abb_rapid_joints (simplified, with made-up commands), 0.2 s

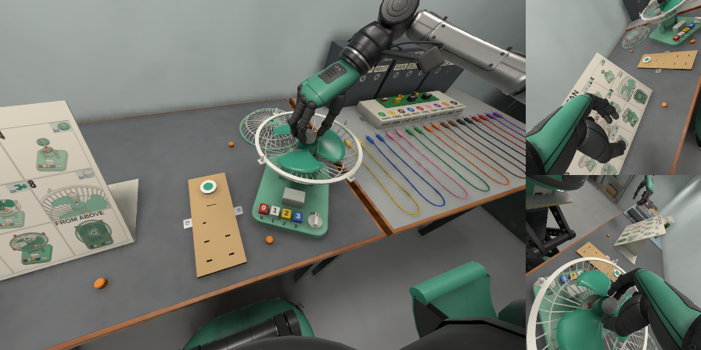R joints 99 74 -78 106 125 -82 -61, 434 -240 190, 1 1 -100, -7 100 1, 33, tips 15 23 124, 23 71 125, 6 71 126, -10 40 66, -21 39 59. L joints 86 130 -58 131 129 -67 -31, 302 390 245, 0 0 -100, -83 55 0, 39, tips 15 -20 124, 24 -74 125, 6 -74 125, -10 -40 66, -21 -39 59. Torso joints 204. Base. Camera 153 -26 446, 59 -23 -77, -30 -95 5
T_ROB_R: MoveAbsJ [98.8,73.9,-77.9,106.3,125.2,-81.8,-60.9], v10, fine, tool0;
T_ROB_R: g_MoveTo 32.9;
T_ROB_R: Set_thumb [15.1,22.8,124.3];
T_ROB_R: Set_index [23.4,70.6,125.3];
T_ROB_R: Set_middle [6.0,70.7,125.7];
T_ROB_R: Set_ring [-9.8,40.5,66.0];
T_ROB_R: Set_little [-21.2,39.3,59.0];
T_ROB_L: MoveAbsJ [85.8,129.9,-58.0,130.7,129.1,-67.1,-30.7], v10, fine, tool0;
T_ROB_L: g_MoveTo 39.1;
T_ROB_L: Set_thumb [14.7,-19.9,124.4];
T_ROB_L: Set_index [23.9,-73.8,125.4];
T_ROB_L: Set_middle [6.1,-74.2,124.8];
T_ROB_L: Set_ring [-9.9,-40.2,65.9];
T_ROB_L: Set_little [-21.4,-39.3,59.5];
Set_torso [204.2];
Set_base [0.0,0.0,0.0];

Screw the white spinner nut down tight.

T_ROB_R: MoveAbsJ [100.2,64.2,-79.8,96.7,128.7,-97.2,-83.3], v200, fine, tool0;
T_ROB_R: g_MoveTo 25.5;
T_ROB_R: Set_thumb [15.0,26.7,124.3];
T_ROB_R: Set_index [23.4,66.3,125.3];
T_ROB_R: Set_middle [6.0,66.0,125.7];
T_ROB_R: Set_ring [-9.8,40.5,66.3];
T_ROB_R: Set_little [-21.0,39.3,59.0];
T_ROB_L: MoveAbsJ [85.8,130.0,-57.9,130.7,129.2,-67.2,-30.8], v10, fine, tool0;
T_ROB_L: g_MoveTo 38.9;
T_ROB_L: Set_thumb [14.8,-19.7,124.4];
T_ROB_L: Set_index [23.8,-74.0,125.3];
T_ROB_L: Set_middle [6.1,-74.3,124.8];
T_ROB_L: Set_ring [-9.9,-40.2,66.0];
T_ROB_L: Set_little [-21.0,-39.5,58.8];
Set_base [0.0,-0.2,0.0];
